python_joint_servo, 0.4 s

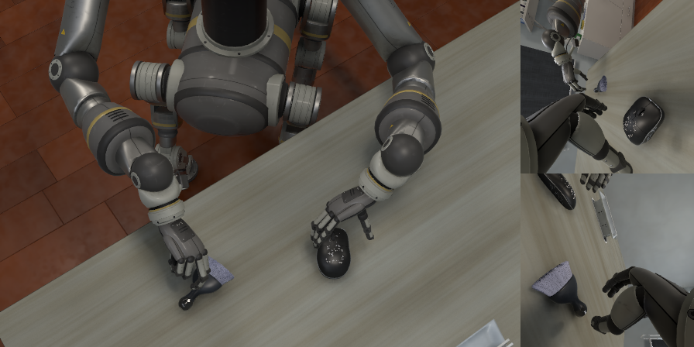R joints 83 9 -54 75 -149 51 164, 808 68 81, 49 -8 -87, 46 87 18, 40, tips 13 13 104, 20 66 105, 5 66 105, -8 34 56, -18 33 50. L joints 48 43 1 98 -108 78 101, 684 338 89, 48 11 -87, -21 98 1, 81, tips 13 10 103, 18 -89 104, 3 -89 105, -11 -90 102, -24 -88 86. Torso joints 140. Camera 1360 307 1502, -48 -9 -87, -18 98 0
right.servo_j([1.441, 0.158, -0.947, 1.315, -2.603, 0.892, 2.859])
right.gripper.move(0.040)
right.move_thumb(0.013, 0.013, 0.104)
right.move_index(0.020, 0.066, 0.105)
right.move_middle(0.005, 0.066, 0.105)
right.move_ring(-0.008, 0.034, 0.056)
right.move_little(-0.018, 0.033, 0.050)
left.servo_j([0.838, 0.746, 0.018, 1.716, -1.884, 1.359, 1.758])
left.gripper.move(0.081)
left.move_thumb(0.013, 0.010, 0.103)
left.move_index(0.018, -0.089, 0.104)
left.move_middle(0.003, -0.089, 0.105)
left.move_ring(-0.011, -0.090, 0.102)
left.move_little(-0.024, -0.088, 0.086)
torso.move(0.140)

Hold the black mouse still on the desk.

right.move_ring(-0.008, 0.033, 0.055)
left.servo_j([0.849, 0.721, -0.038, 1.666, -1.920, 1.334, 1.714])
left.gripper.move(0.075)
left.move_thumb(0.013, 0.007, 0.105)
left.move_index(0.018, -0.085, 0.106)
left.move_middle(0.003, -0.085, 0.105)
left.move_ring(-0.011, -0.086, 0.102)
left.move_little(-0.024, -0.085, 0.087)
